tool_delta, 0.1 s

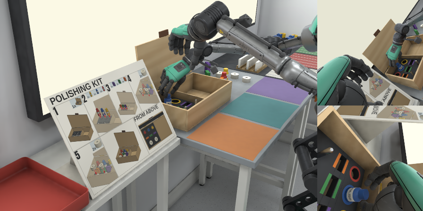R 43 550 1310, -32 91 28, -74 -5 -67, 29, tips 15 25 124, 24 69 125, 7 69 126, -10 40 66, -21 39 59. L 86 299 967, -10 93 35, 26 36 -89, 51, tips 15 -14 125, 21 -80 125, 4 -80 125, -12 -81 122, -28 -83 110. Base. Camera 1439, 0 42 91, 100 0 0

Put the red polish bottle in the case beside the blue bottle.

R493498477500500501502t500499500i500501500m500502500r500500500l500500500 L500500500500500500501t500500500i500500500m500500500r500500500l500500500 B500500500
